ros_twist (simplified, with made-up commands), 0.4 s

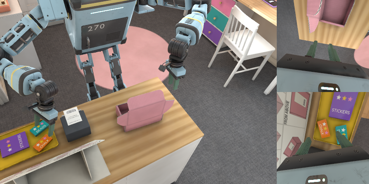R 471 -448 102, 23 -32 -92, -88 -48 -5, 83. L 544 189 212, 17 -1 -99, -98 7 -17, 37. Base. Camera 1114 -348 1034, -55 33 -77, 44 90 7

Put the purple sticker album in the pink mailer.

right_twist: {linear: {x: -0.054, y: -0.260, z: -0.059}, angular: {x: 0.11, y: 0.10, z: -0.73}}
right_gripper: {position: 0.109}
left_twist: {linear: {x: 0.000, y: 0.000, z: 0.000}, angular: {x: 0.00, y: 0.00, z: 0.00}}
left_gripper: {position: 0.037}
cmd_vel: {linear: {x: 0.000, y: 0.000}, angular: {z: 0.000}}
